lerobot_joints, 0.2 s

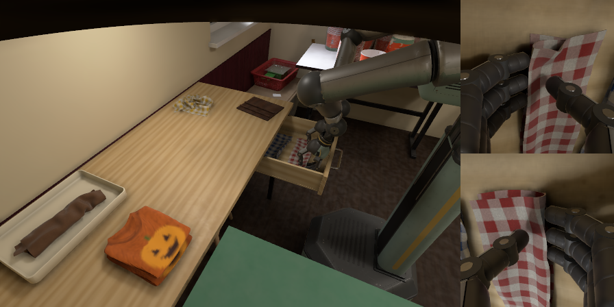R joints 63 30 -122 107 -45 -54 -23, 378 -148 677, 32 -5 -95, -95 -2 -32, 16, tips 0 -17 145, 23 16 146, 0 16 146, -23 16 146. L joints 67 5 -127 97 -57 -46 3, 378 28 678, 33 4 -94, 95 -1 33, 16, tips 0 18 145, 23 -16 146, 0 -16 146, -23 -16 146. Torso joints 766. Base. Camera 318 939 1446, 33 -70 -64, -90 -43 1
{"right_j1.pos": 63.3, "right_j2.pos": 30.1, "right_j3.pos": -122.2, "right_j4.pos": 107.5, "right_j5.pos": -45.4, "right_j6.pos": -53.7, "right_j7.pos": -22.9, "right_grip.pos": 13, "right_thumb_x.pos": 0.0, "right_thumb_y.pos": -17.5, "right_thumb_z.pos": 144.8, "right_index_x.pos": 23.0, "right_index_y.pos": 16.0, "right_index_z.pos": 146.4, "right_middle_x.pos": 0.0, "right_middle_y.pos": 16.0, "right_middle_z.pos": 146.3, "right_ring_x.pos": -23.0, "right_ring_y.pos": 15.8, "right_ring_z.pos": 146.5, "left_j1.pos": 67.3, "left_j2.pos": 5.1, "left_j3.pos": -126.5, "left_j4.pos": 97.1, "left_j5.pos": -57.4, "left_j6.pos": -46.1, "left_j7.pos": 2.7, "left_grip.pos": 13, "left_thumb_x.pos": 0.0, "left_thumb_y.pos": 17.7, "left_thumb_z.pos": 144.6, "left_index_x.pos": 23.0, "left_index_y.pos": -16.1, "left_index_z.pos": 146.4, "left_middle_x.pos": 0.0, "left_middle_y.pos": -16.2, "left_middle_z.pos": 146.3, "left_ring_x.pos": -23.0, "left_ring_y.pos": -15.9, "left_ring_z.pos": 146.4, "t1.pos": 766.5, "forward.pos": 0.0, "left.pos": 0.0, "turn_left.pos": 0.0}

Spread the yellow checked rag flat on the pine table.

{"right_j1.pos": 63.5, "right_j2.pos": 30.8, "right_j3.pos": -121.4, "right_j4.pos": 107.3, "right_j5.pos": -46.5, "right_j6.pos": -50.6, "right_j7.pos": -23.1, "right_grip.pos": 17, "right_thumb_x.pos": 0.0, "right_thumb_y.pos": -20.8, "right_thumb_z.pos": 144.9, "right_index_x.pos": 23.0, "right_index_y.pos": 19.2, "right_index_z.pos": 146.4, "right_middle_x.pos": 0.0, "right_middle_y.pos": 19.3, "right_middle_z.pos": 146.3, "right_ring_x.pos": -23.0, "right_ring_y.pos": 19.2, "right_ring_z.pos": 146.4, "left_j1.pos": 67.9, "left_j2.pos": 6.6, "left_j3.pos": -126.1, "left_j4.pos": 97.9, "left_j5.pos": -55.9, "left_j6.pos": -43.4, "left_j7.pos": 0.8, "left_grip.pos": 17, "left_thumb_x.pos": 0.0, "left_thumb_y.pos": 21.0, "left_thumb_z.pos": 144.6, "left_index_x.pos": 23.0, "left_index_y.pos": -19.4, "left_index_z.pos": 146.5, "left_middle_x.pos": 0.0, "left_middle_y.pos": -19.4, "left_middle_z.pos": 146.3, "left_ring_x.pos": -23.0, "left_ring_y.pos": -19.3, "left_ring_z.pos": 146.4, "t1.pos": 766.5, "forward.pos": -0.1, "left.pos": -0.1, "turn_left.pos": 0.0}
